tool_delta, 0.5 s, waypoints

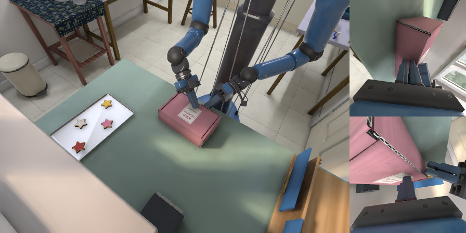R 121 631 490, 41 64 -66, 85 1 53, 0. L 185 662 514, -77 47 -43, -31 -87 -39, 8. Base. Camera 722, 4 83 56, 100 -5 0

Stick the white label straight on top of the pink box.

R488498450499501501540 L523521463500500500540 B500500500
